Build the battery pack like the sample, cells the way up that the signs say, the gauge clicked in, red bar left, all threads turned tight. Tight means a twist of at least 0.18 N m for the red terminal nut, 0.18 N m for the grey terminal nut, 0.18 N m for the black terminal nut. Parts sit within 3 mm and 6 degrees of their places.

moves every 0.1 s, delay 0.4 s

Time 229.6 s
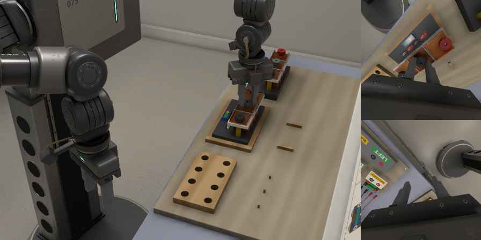C537 R457695442500600500436500577055e404607422 L545715553500600500599500513024e563616603

L500500500499563500500
L500500500500563500500
L500500500500559500500
L500500500500539500500
L500499500500518500500
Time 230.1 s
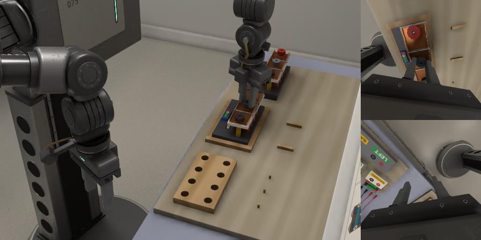C537 R457695442500600500436500577055e404607422 L545715553500600500560500420024e562613602

hold
hold
hold
hold
hold
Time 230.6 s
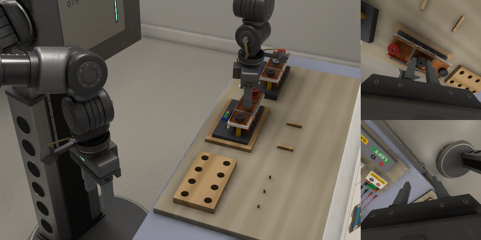C537 R457695442500600500436500577055e404607422 L545715553500600500487500401024e562612601

hold
hold
L499498500499500500510
L499498500499500500507
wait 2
L500500500500487500500
L501501500500465500500e500500499
L501501500500446500500
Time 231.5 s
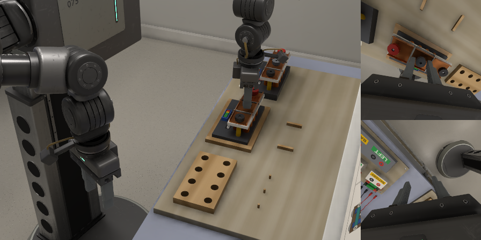C537 R458695442500600500436499577055e404607422 L545714553500600500487500401034e562612601

L500500500500438500500
L499500500500437500500
L500500500500437500500e501504502
L500500500500437500500
L500499500500437500500
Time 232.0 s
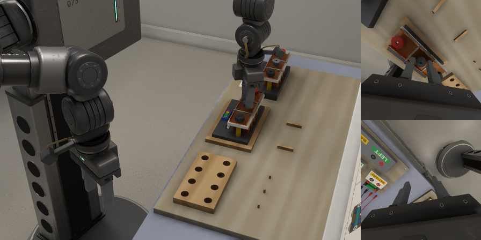C537 R457695442500600500436500577055e404607422 L545714553500600500525500403031e562612601

L500499500500437500500
L501500501500437500500e501502502
L500501500500437500500
L500500500500437500500
L500500500500437500500
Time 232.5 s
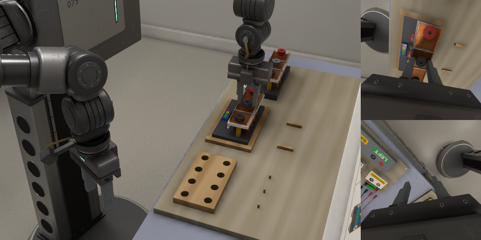C537 R457695442500600500436499577055e404607422 L545714553500600500597500474031e563615603

L500500501500436500500e500504500
L500500501500437500500
L500500500500437500500
L500500500500437500500
L500500500501437500500e501503500
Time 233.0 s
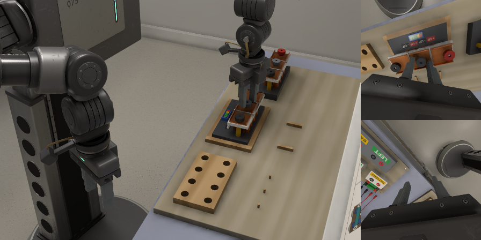C537 R457695442500600500436500577055e404607422 L545714553500600500570500572031e564617604

L500500501501436500500
L499499500500437500500
L499500500500437500500e501503502
L500500500500437500500
L500500500500437500500
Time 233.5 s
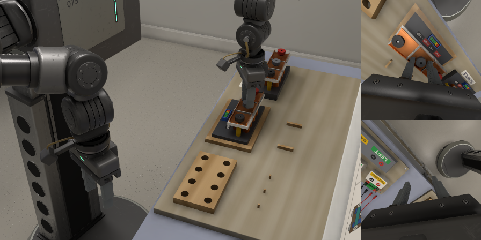C537 R457695442500600500436500577055e404607422 L545714553500600500472500596031e564619605

L500500500500437500500
L499500500500437500500e500503499
L500500501501437500500
L499500500500450500488
L499500500500472500500
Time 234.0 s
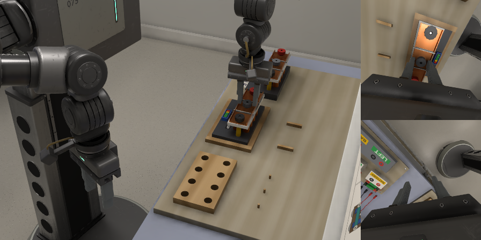C537 R457695442500600500436500577055e404607422 L545714553500600500403500523031e565621605

hold
hold
L500500500500513500500
L500500501500535500500e499497499
L500500501500554500490
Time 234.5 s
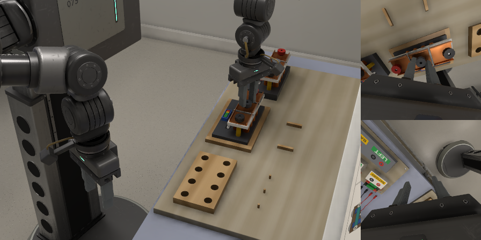C537 R457695442500600500436500577055e404607422 L545714553500600500420500440025e565623605

L500500501500562500500
L500500500500564500500e499494499
L500500500500563500500
L500500500500563500500
L500500500501563500500
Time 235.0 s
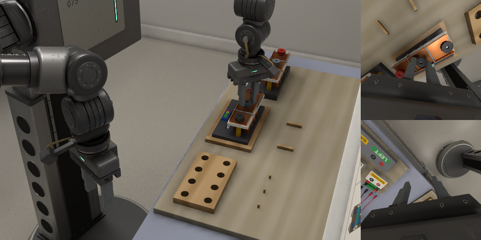C537 R457695442500600500436500577055e404607422 L545714553500600500404500473024e565622605

L500500500500564500500e498494496
L500500500500563500500
L500500500500563500500
L500500500500563500500
L500500500500563500500e498494497
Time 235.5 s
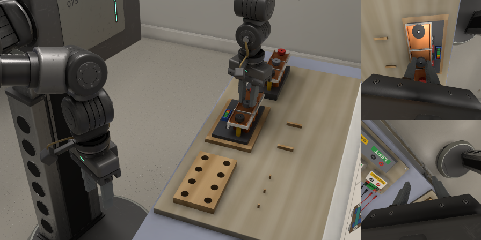C537 R457695442500600500436499577055e404607422 L545714553500600500430500571024e564620605

L500500500500563500500
L500500500500563500500
L500500500500564500500
L500500500500563500500e498494496
L500500500500563500500
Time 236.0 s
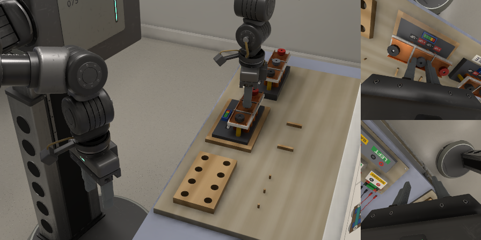C537 R457695442500600500436500577055e404607422 L545714553500600500527500596024e564618604

L500500500500563500500
L500500500500563500500
L500500500500563500500e498494497
L500500500500564500500
L500500500500563500500
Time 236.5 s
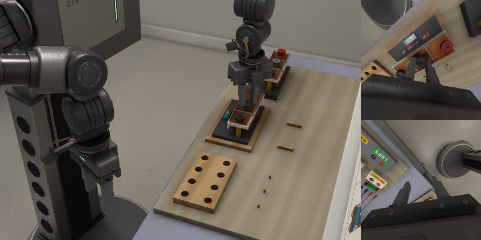C537 R457695442500600500436500577055e404607422 L545714553500600500597500523024e563615603

L500500500500564500500e499495499
L500500500500563500500
L500500500500563500500
L500500500500550500500e499496499
L500500500500528500500
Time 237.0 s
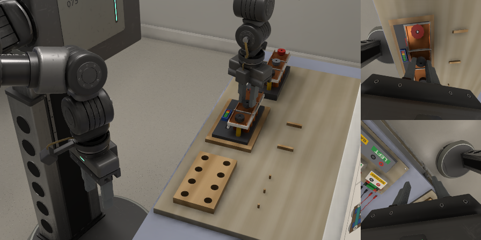C537 R457695442500600500436500577055e404607422 L545714553500600500568500427024e562613602

hold
hold
hold
hold
hold
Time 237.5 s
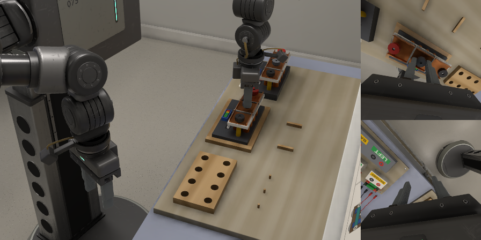C537 R457695442500600500436500577055e404607422 L545715553500600500488500401024e562612601

L500501500
hold
hold
L500501500500500500510
L500501500500500500507
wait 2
L499500500500487500500
L499499500500465500500
L500500500500446500500e502504503
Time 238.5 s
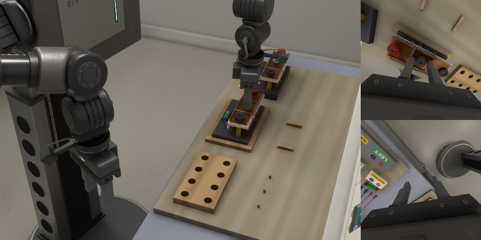C537 R457695442500600500436500577055e404607422 L545715553500600500487500401034e562612601

L501500500500437500500
L500500500499435500500e501503503
L500500500500435500500
L500500500500437500500
L500500500500436500500
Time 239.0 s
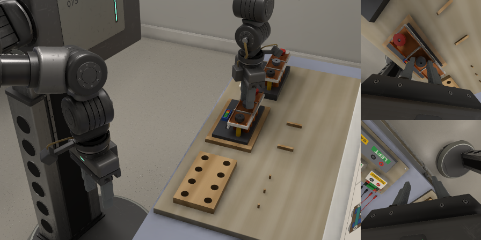C537 R457695442500600500436500577055e404607422 L545715553500600501535500406031e562613601

L500500500500436499500e501503501
L500500501500436500500
L500500500500436500500
L500500500500436500500e501504501
L501500500500436500500
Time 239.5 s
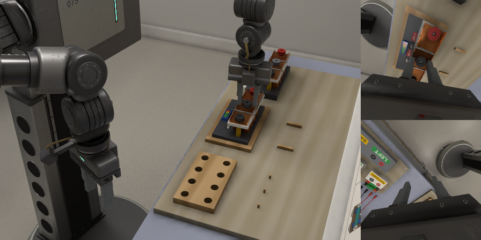C537 R457695442500600500436500577055e404607422 L545715553500600500599500487031e563615603

L501499500500436500500
L500500501500437500500
L499500501501437500500e501502501
L499500501501437500500
L500500500500436500500
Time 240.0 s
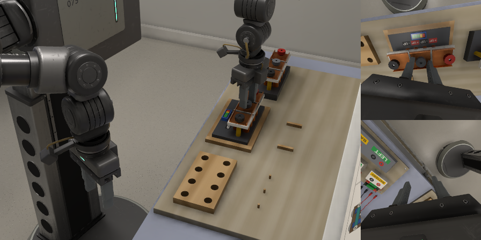C537 R457695442500600500436500577055e404607422 L545715553500600500559500581031e564617603

L500500500500435499500e501504501
L500500500500436500500
L499500500500436500500
L499500500500436500500e501504501
L500500500500448500488
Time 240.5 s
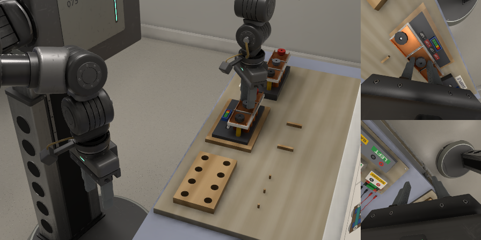C537 R457695442500600500436499577055e404607422 L545715553500600500458500591031e564620604

L500499500500472500500
hold
hold
L500500500500513500500
L500500500500537500490
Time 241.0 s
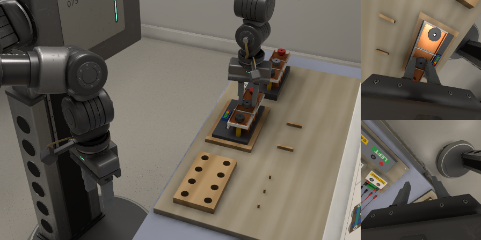C537 R457695442500600500436500577055e404607422 L545715553500600500401500516025e565621605

L500500500500556500500e499494499
L500500500500565500500
L500500500500566500500
L500500500500566500500
L500500500500567500500e498494496
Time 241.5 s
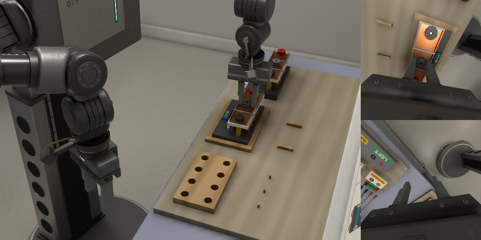C537 R457695442500600500436500577055e404607422 L545715553500600500409500542025e565622605

L500500500500566500500
L500500500500566500500
L500500500500566500500
L500500500500566500500e498494497
L500500500500567500500
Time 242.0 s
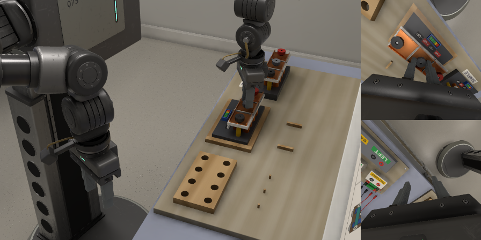C537 R457695442500600500436500577055e404607422 L545715553500600500497500600025e564619604

L500500500500566500500
L500500500500567500500e498494497
L500500500500566500500
L500500500500566500500
L500500500500566500500
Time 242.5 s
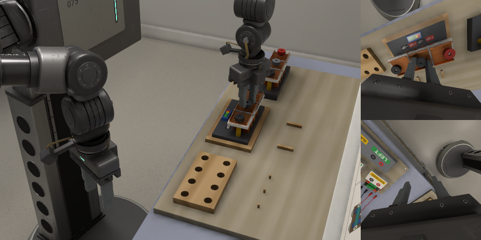C537 R457695442500600500436500577055e404607422 L545715553500600500588500548025e563617603

L500500500500566500500e498494497
L500500500500560500500
L500500500500549500500
L500500500500534500500
L500500500500518500500
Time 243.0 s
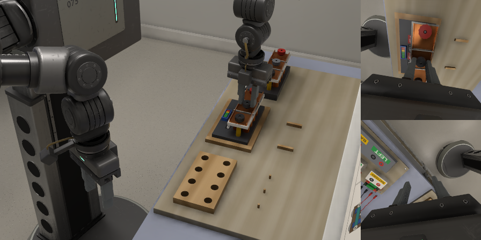C537 R457695442500600500436500577055e404607422 L545715553500600500582500443025e563615602

hold
hold
hold
L500500500500510500500
L500500500500518500500
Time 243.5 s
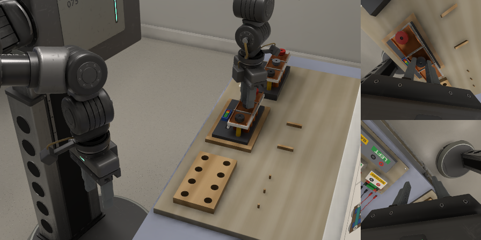C537 R457695442500600500436500577055e404607422 L545715553500600500535500406025e562613602

L500500500500517500500
hold
hold
hold
L500500500500501500510
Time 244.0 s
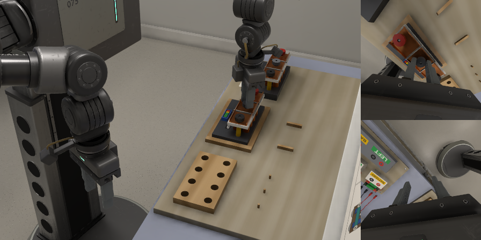C537 R457695442500600500436500577055e404607422 L545715553500600500522500402025e562613602

L500500500500501500505
hold
hold
L499492500500501500530e498491501
L499478500e495481504
L495460502500500500500e491469509
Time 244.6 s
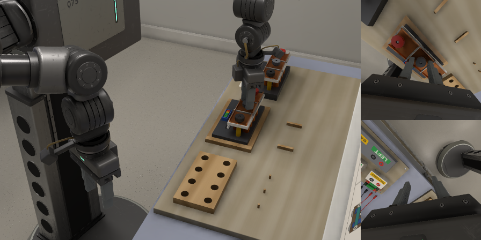C537 R457695442500600500436500577055e404607422 L545715553500600500518500402034e562613602

L486445506
L475442510
L465451515
L465465515
L472477512
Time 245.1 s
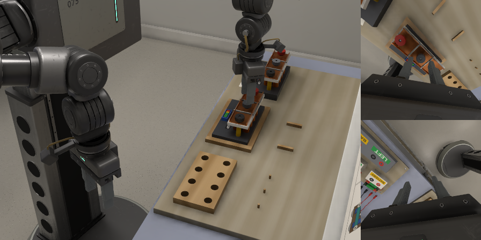C537 R458695442500600500436499577055e404607422 L545707553500600500517500401047e561607603

L483488506
hold
L498499501
hold
hold
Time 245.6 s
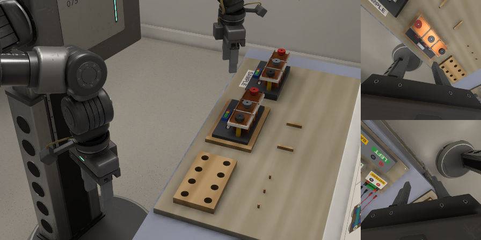C537 R457695442500600500436500577055e404607422 L531686559501600500517500401060e554591610

L500500500
hold
hold
hold
hold
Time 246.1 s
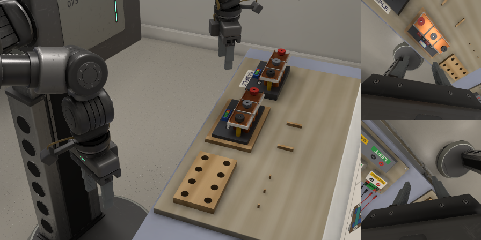C537 R457695442500600500436500577055e404607422 L529685560500600500517500401060e553590610

hold
hold
hold
hold
hold
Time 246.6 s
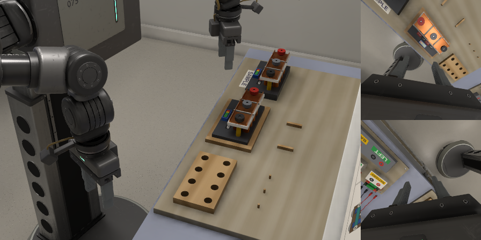C537 R457695442500600500436500577055e404607422 L529685559500600500517500401060e554590610

hold
hold
hold
hold
hold
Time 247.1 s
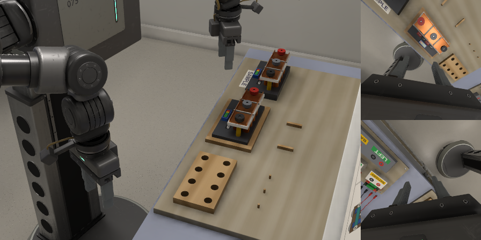C537 R457695442500600500436500577055e404607422 L529685559500600500517500401060e554590610

done
